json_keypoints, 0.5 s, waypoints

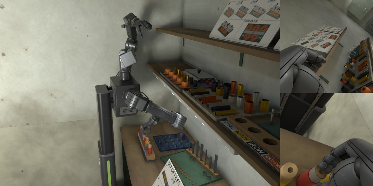R 212 26 928, 0 0 -100, -84 55 0, 26, tips 12 17 106, 20 55 106, 6 56 106, -8 34 56, -18 33 50. L 182 -83 1701, 30 -53 -80, -19 79 -59, 81, tips 13 10 103, 18 -89 104, 3 -90 105, -11 -90 102, -24 -88 86. Base. Camera -227 -1563 1816, 23 92 -32, 97 -25 -2
{"right": {"points": [212.3, 25.0, 1047.7, 231.2, 13.0, 927.6, 192.7, 38.1, 927.8], "thumb": [11.6, 16.9, 106.2], "index": [19.9, 55.3, 106.2], "middle": [5.6, 55.7, 105.9], "ring": [-8.2, 33.7, 55.9], "little": [-17.9, 32.8, 50.2]}, "left": {"points": [146.5, -20.0, 1796.4, 172.6, -43.8, 1671.2, 191.3, -122.9, 1730.5], "thumb": [12.6, 10.3, 103.3], "index": [17.7, -89.0, 104.3], "middle": [3.3, -89.5, 105.3], "ring": [-10.5, -90.1, 102.1], "little": [-23.7, -87.9, 85.7]}, "base": [0.0, 0.0, 0.000]}

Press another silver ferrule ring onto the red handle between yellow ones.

{"right": {"points": [208.9, 25.3, 1029.4, 228.7, 12.2, 909.4, 189.4, 37.8, 909.3], "thumb": [12.7, 24.5, 104.1], "index": [22.6, 65.4, 107.4], "middle": [5.3, 64.1, 108.9], "ring": [-8.2, 33.7, 56.0], "little": [-17.8, 32.9, 50.3]}, "left": {"points": [144.1, -19.5, 1796.8, 170.3, -43.5, 1671.7, 188.9, -122.5, 1731.1]}}
